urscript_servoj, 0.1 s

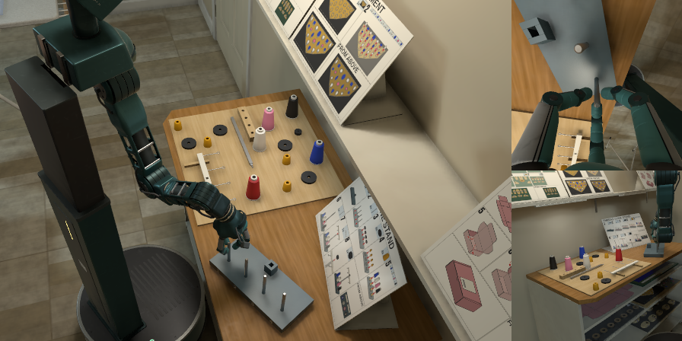R joints 86 13 113 25 -95 147, 153 -390 113, -1 1 -100, -73 68 2, 17, tips 0 -17 151, 14 8 152, -14 8 151. Torso joints 709. Base. Camera -432 -1073 1440, 48 48 -74, 74 -68 4
servoj([1.4977, 0.2348, 1.9648, 0.4402, -1.6553, 2.5600])
rq_move(227)
set_thumb([0.000, -0.017, 0.151])
set_index([0.014, 0.008, 0.152])
set_middle([-0.014, 0.008, 0.151])
set_torso([0.709])
set_base([0.000, 0.000, 0.0000])

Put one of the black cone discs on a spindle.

rq_move(216)
set_thumb([0.000, -0.019, 0.152])
set_index([0.017, 0.010, 0.152])
set_middle([-0.017, 0.010, 0.152])
set_base([0.000, 0.000, -0.0002])
